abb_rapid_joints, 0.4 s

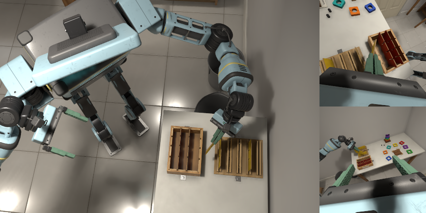R joints 111 57 -24 138 -85 90 42, 374 -190 505, 67 53 -53, 63 -78 2, 110. L joints 84 48 -53 87 -83 73 -48, 581 226 163, 14 -62 -78, -97 -23 0, 2. Torso joints 418. Base. Camera 812 -127 1533, -33 18 -93, 59 80 -5
T_ROB_R: MoveAbsJ [110.7,56.9,-23.8,137.8,-84.8,90.4,41.6], vmax, fine, tool0;
T_ROB_R: g_MoveTo 110.0;
T_ROB_L: MoveAbsJ [83.8,48.1,-53.3,87.0,-82.7,73.3,-48.3], vmax, fine, tool0;
T_ROB_L: g_MoveTo 1.9;
Set_torso [418.3];
Set_base [0.0,0.0,0.0];

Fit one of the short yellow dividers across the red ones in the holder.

T_ROB_R: MoveAbsJ [110.6,57.0,-23.8,137.8,-84.8,90.4,41.5], vmax, fine, tool0;
T_ROB_L: MoveAbsJ [84.9,45.6,-54.3,86.9,-78.8,81.6,-60.4], vmax, fine, tool0;
T_ROB_L: g_MoveTo 0.4;
